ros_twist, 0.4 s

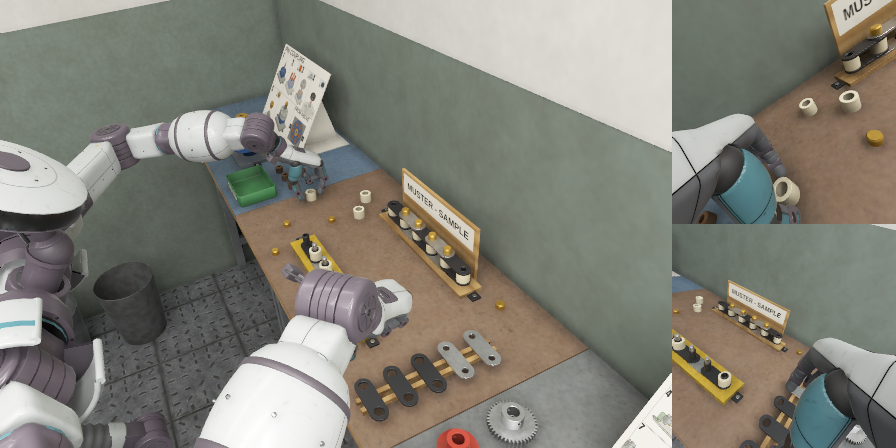R 635 -334 1024, -6 25 -97, 97 26 0, 54, tips 22 7 153, 21 108 155, 9 54 93. L 788 383 875, 1 0 -100, -100 -1 -1, 23, tips 21 -28 153, 22 -88 155, 8 -54 92. Base. Camera 391 -887 1693, 28 76 -58, 91 -41 -10

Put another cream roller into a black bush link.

right_twist: {linear: {x: 0.000, y: 0.000, z: 0.000}, angular: {x: 0.00, y: 0.00, z: 0.00}}
right_gripper: {position: 0.053}
right_thumb: {thumb_x: 0.000, thumb_y: 0.000, thumb_z: 0.000}
right_index: {index_x: 0.000, index_y: 0.000, index_z: 0.000}
right_middle: {middle_x: 0.000, middle_y: 0.000, middle_z: 0.000}
left_twist: {linear: {x: 0.000, y: 0.000, z: 0.000}, angular: {x: 0.00, y: 0.00, z: 0.00}}
left_gripper: {position: 0.009}
left_thumb: {thumb_x: 0.000, thumb_y: -0.026, thumb_z: 0.000}
left_index: {index_x: 0.003, index_y: 0.026, index_z: 0.000}
left_middle: {middle_x: 0.000, middle_y: 0.000, middle_z: 0.000}
cmd_vel: {linear: {x: 0.000, y: 0.000}, angular: {z: 0.000}}
